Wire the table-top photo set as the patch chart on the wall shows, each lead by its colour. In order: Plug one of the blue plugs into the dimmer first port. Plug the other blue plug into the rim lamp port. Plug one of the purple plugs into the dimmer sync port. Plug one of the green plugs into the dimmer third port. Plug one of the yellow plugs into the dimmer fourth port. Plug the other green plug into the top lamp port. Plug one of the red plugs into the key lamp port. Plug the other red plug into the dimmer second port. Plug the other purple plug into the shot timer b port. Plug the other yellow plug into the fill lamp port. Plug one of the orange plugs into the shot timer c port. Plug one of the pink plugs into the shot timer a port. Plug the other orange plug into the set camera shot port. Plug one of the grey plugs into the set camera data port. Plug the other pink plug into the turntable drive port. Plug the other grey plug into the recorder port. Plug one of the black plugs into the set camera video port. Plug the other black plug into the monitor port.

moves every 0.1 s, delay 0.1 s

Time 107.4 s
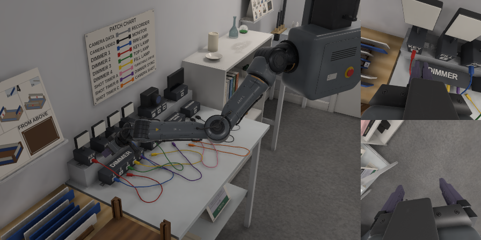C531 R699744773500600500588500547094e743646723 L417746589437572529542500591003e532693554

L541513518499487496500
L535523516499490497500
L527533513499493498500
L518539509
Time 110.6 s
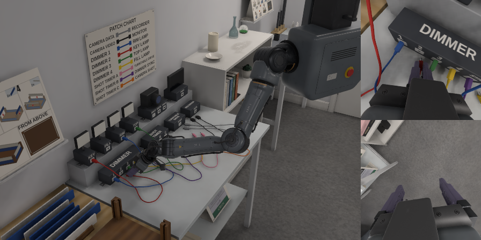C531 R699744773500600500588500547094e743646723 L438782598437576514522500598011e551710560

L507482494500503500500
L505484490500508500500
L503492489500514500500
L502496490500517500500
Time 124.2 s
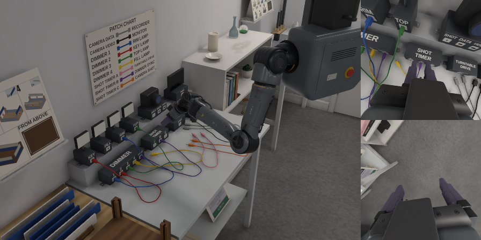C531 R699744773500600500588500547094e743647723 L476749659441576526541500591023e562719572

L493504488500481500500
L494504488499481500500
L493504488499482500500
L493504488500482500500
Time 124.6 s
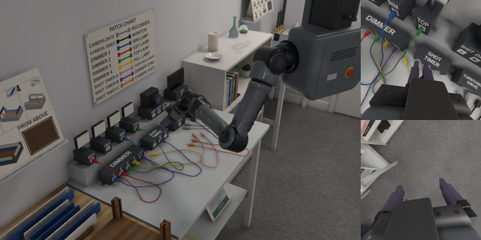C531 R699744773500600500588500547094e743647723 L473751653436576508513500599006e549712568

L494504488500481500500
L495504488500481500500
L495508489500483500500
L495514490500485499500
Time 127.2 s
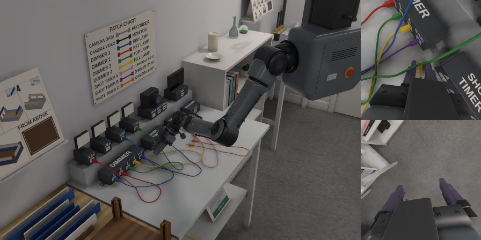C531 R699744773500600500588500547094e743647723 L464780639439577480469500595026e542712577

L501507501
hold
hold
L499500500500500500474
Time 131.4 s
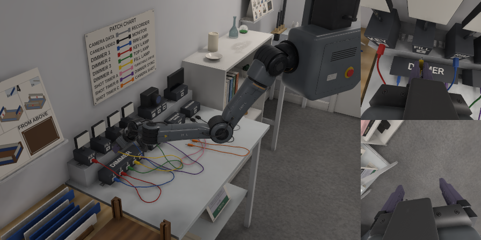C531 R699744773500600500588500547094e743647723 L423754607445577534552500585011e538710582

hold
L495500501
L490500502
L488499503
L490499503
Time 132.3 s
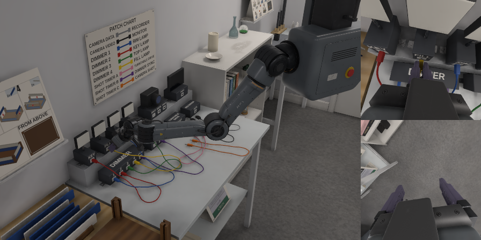C531 R699744773500600500588500547094e743647723 L418754609446577533553500585011e533707583

L488495507
L491495505
L494496504501500502500
L496498502500500501500
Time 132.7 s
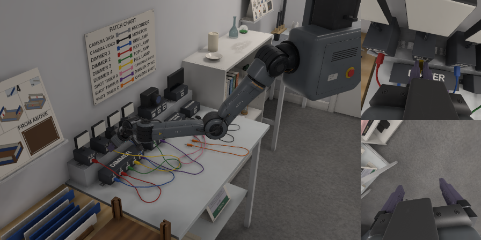C531 R699745772500600500588500547094e743647723 L417754609446577534553500585011e532706584

L497498502
L497498502501500501500
hold
hold
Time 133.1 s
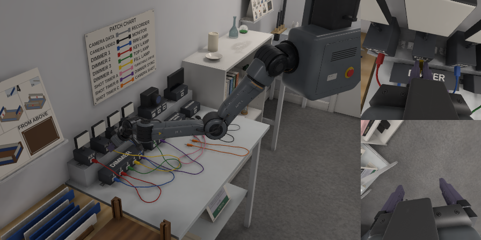C531 R699744773500600500588500547094e743647723 L417754609446577533553500585011e532706584

hold
L498499501
L499499501501500501513
L500499500
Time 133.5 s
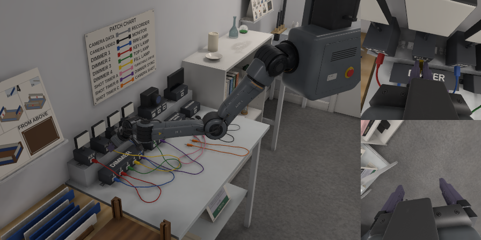C531 R699744773500600500588500547094e743647722 L417754609446577534553500585011e532706583

hold
hold
hold
hold
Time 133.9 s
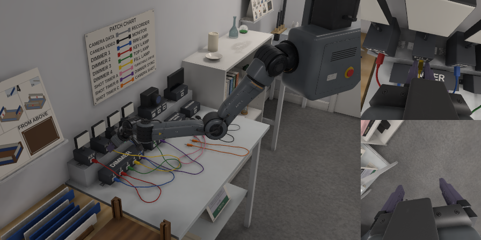C531 R699744773500600500588500547094e743647722 L417753609445576534553500585024e533707583

L501499500
L504491498
L510483497
L523483503500499500500
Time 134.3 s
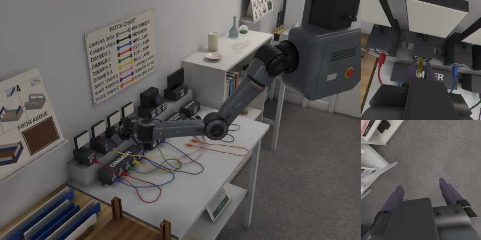C531 R699744773500600500588500547094e743647723 L418750609445576534553500585024e533707583

L536488512500498500500
L543495519500497500500
L545500523500496499500
L545501524500496499500
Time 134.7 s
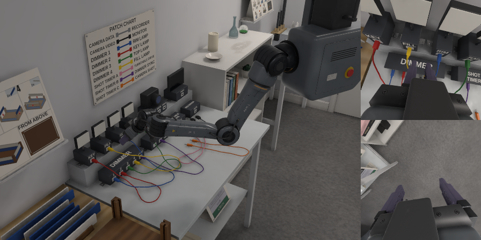C531 R699744773500600500588500547094e743647723 L434746614444576532549500587024e546715586

L544502524500497500500
L545503525500497500500
L545502524500497500500
L545501524500497500500
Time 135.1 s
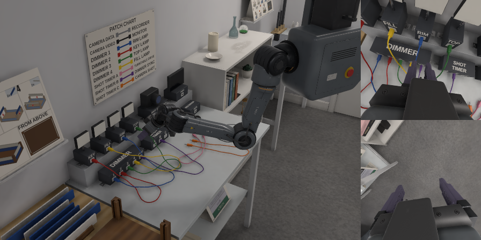C531 R699744773500600500588500547094e743647723 L454747625442577528544500590024e565723589

L544502524500496500500
L544502524500496500500
L544501524500497500500
L543501524500497500500
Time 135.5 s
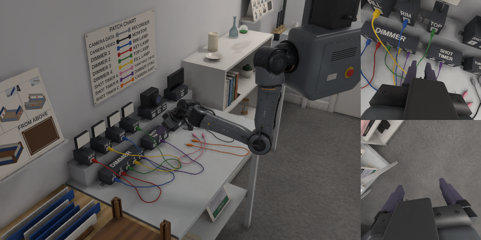C531 R699744773500600500588500547094e743647723 L474747636441577525539500592024e581724581

L543501524501497500500
L540501521501497500500
L537501520500497500500
L532502518500497500500e433472476
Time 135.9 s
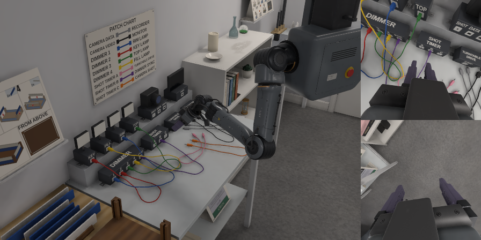C531 R699744773500600500588500547094e743647723 L492747646440576522535500594024e576717560

L527504515e435473494
L525505514500498499500e434471506
L523504513e429465517
L522509512500498500500e434464527
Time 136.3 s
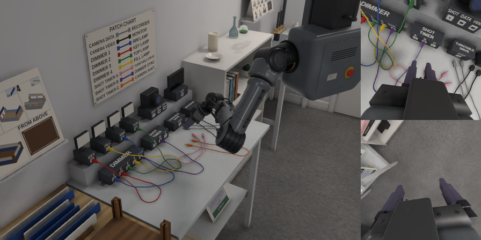C531 R699744773500600500588500547094e743647723 L505749652439577521532500595024e545703554

L522519512e449471533
L523527512500498499500e466483534
L518535510e488500526
L511539507e507515515
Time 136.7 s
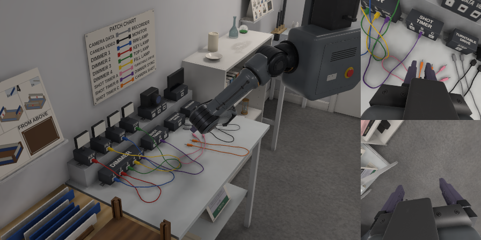C531 R699745773500600500588500547094e743647723 L513758656438576519529500596024e521690568

L507533505500501499500e515520506
L502522504e514515500
L496512504
L493507503
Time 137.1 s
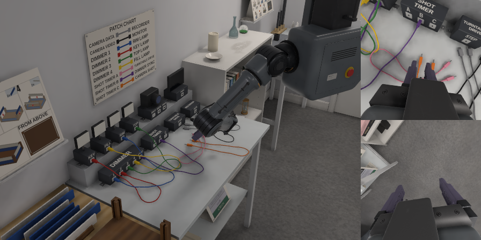C531 R699744773500600500588500547094e743647723 L515771658438577519529500596024e525696572

L495503502
L498501501
hold
hold
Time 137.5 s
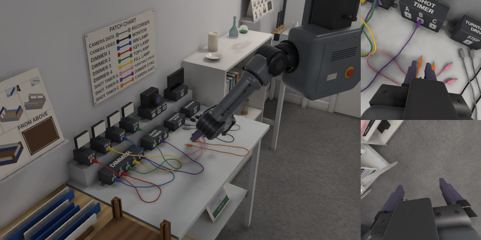C531 R699744773500600500588500547094e743647723 L513772659439577519529500596024e528698570

hold
L496507502500502500500
L493515503500503500500
L493518501500503500500
L495517501500503500500
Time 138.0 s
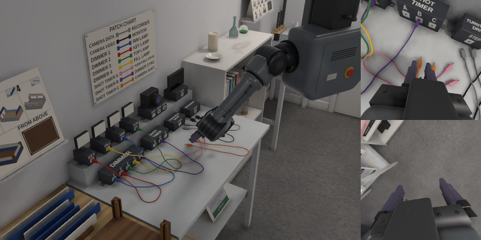C531 R699744773500600500588500547094e743647723 L511776660439577520532500595024e530700569

L497514501
L499511501
L500506501
hold
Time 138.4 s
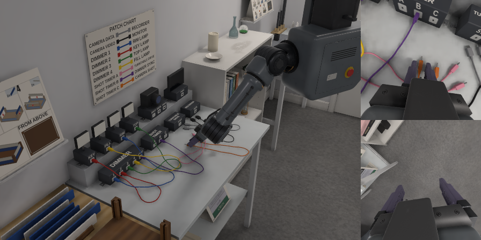C531 R699744773500600500588500547094e743647723 L510782660440577522534500594024e533702569

hold
L500500500500500500476
hold
hold
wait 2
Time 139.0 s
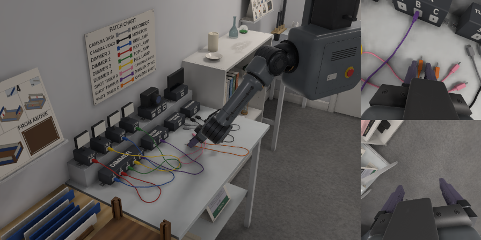C531 R699744773500600500588500547094e743647723 L510783660440577522534500594020e533702569

hold
L499499500
L497492501500501500500
L493485503500502500500
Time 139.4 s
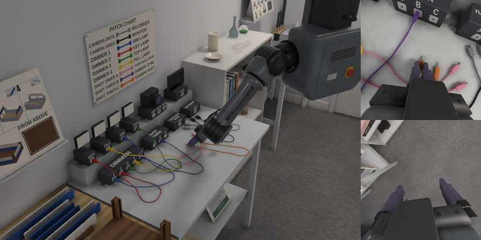C531 R699744773500600500588500547094e743647723 L510782660440577522534500594010e533702569

L480487509501505501500
L468493515501509502500
L464498518501511501500
L466500517501510500500e495498503
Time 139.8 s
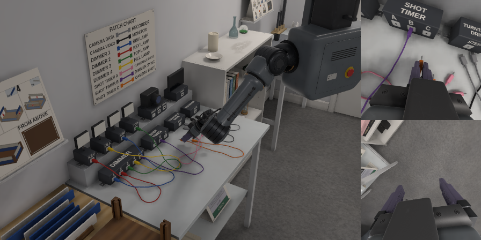C531 R699744773500600500588500547094e743647723 L499777665441575529544500590010e532701567

L473501513500508500500
L480500510500505501500
L487501508
L492502505
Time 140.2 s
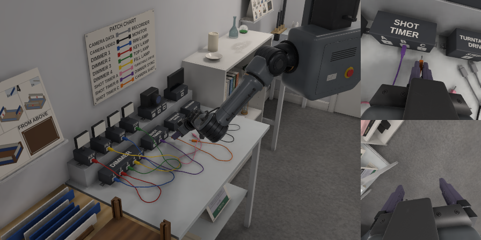C531 R699744773500600500588500547094e743647722 L488778671443575535552500585010e530700569

L495501503
hold
hold
hold
L497500499
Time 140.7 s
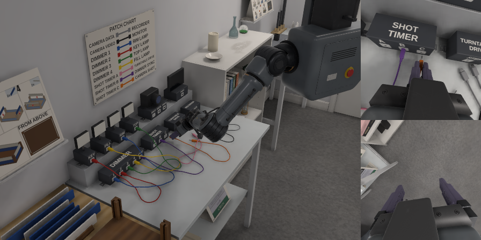C531 R699744773500600500588500547094e743647723 L486778672443575535552500585010e530701571

L494500498500501499500
L493500500
L493500503
L493500505
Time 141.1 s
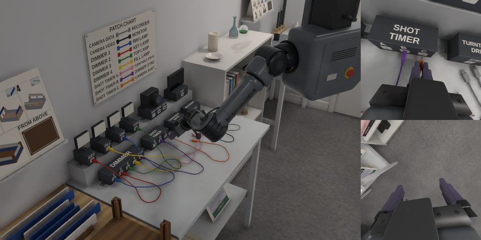C531 R699745773500600500588500547094e743647723 L484778672444575535553500585010e530701571

L493500505
L491498505
L489497506501499501500
L488496506
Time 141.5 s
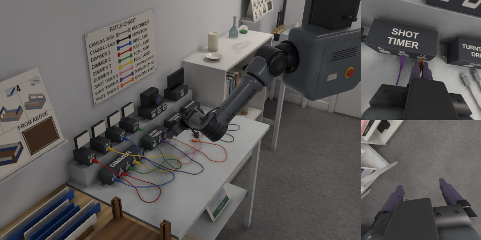C531 R699745773500600500588500547094e743647722 L482778673445576535553500585010e530701573

L486495507502499502500
L486494507
L489495505
L494496502501499502500
